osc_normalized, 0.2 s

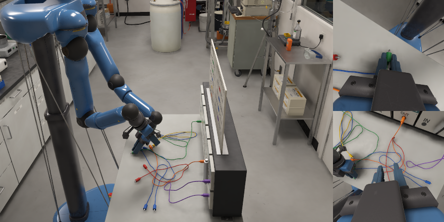R 407 -353 220, 45 21 -87, 42 -91 0, 28. L 301 -147 22, -56 -15 -82, -25 97 0, 14. Base. Camera 366 -1627 1094, 7 87 -49, 100 -9 -3

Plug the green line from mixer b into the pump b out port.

[0.000, 0.000, 0.000, 0.000, 0.000, 0.000, 0.41, 0.036, -0.003, 0.151, 0.002, -0.038, 0.056, 1.00, 0.000, 0.000, 0.000]
